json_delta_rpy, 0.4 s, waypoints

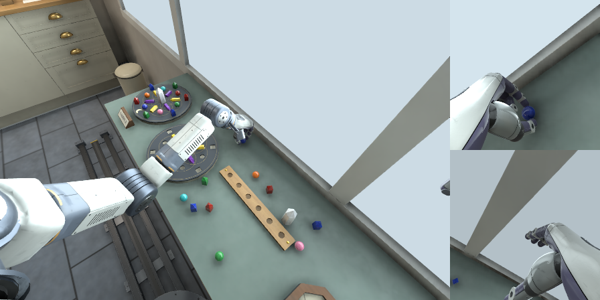R 641 -63 395, 0 0 -100, 100 0 0, 96, tips 15 -12 123, 21 106 124, 4 106 125, -13 107 122, -28 104 102. L 639 393 20, 5 0 -100, -100 0 -5, 12, tips 15 -28 125, 15 -66 126, 6 -43 74, -10 -40 66, -21 -39 59. Camera 276 11 632, 35 49 -79, 81 -59 -1

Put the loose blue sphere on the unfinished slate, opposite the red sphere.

{"right": {"position": {"x": 0.2, "y": -0.1, "z": -0.3}}, "left": {"position": {"x": 0.0, "y": 0.1, "z": 0.0}, "grip": 0.00, "thumb": {"thumb_x": 0.5, "thumb_y": -9.5, "thumb_z": -2.7}, "index": {"index_x": 0.9, "index_y": 10.5, "index_z": -2.6}, "middle": {"middle_x": 0.0, "middle_y": 0.0, "middle_z": -3.0}, "ring": {"ring_x": 0.0, "ring_y": 0.0, "ring_z": -3.0}, "little": {"little_x": 0.0, "little_y": 0.0, "little_z": -3.0}}}
